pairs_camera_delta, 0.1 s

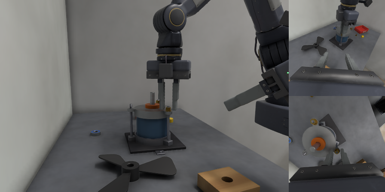R 66 26 576, 1 99 15, 95 4 -31, 24. L 188 11 426, -64 44 63, 65 -12 75, 56. Base. Camera 235, -1 -99 -15

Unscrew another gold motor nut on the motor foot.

R: position x=+0 y=+1 z=+1 rotation rx=+0.0 ry=-0.5 rz=-0.1 grip=-24 | L: position x=+0 y=+0 z=+0 | base forward=+0 left=+0 turn_left=+0.0
